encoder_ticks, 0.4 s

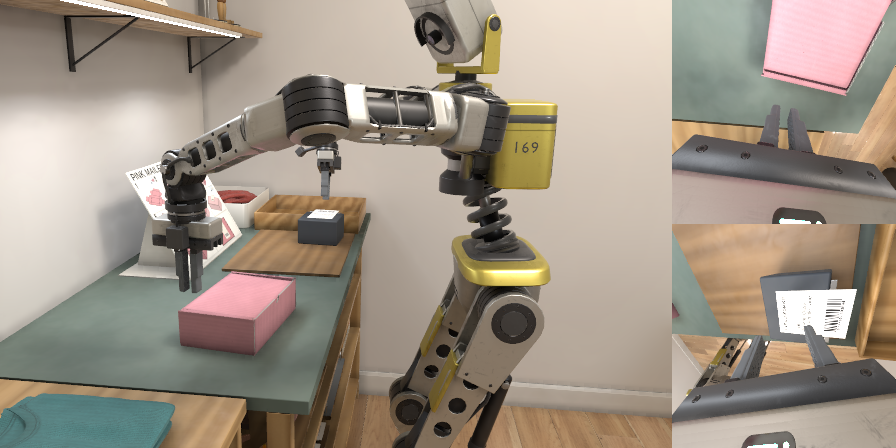R joints 97 86 -113 77 115 -80 -15, 358 -514 152, 0 35 -94, 1 -94 -35, 56. L joints 98 35 -120 74 104 -68 -67, 535 247 138, 0 0 -100, -98 20 0, 13. Torso joints 430. Base. Camera 220 1199 499, 6 -97 -25, -100 -6 1
3157,3032,762,2922,3354,1143,1874,56,3168,2452,680,2893,3233,1275,1283,13,430,0,0,2048

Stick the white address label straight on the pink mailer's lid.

3088,2939,682,2557,3607,1073,1672,56,3167,2451,680,2892,3233,1275,1283,13,430,0,0,2048
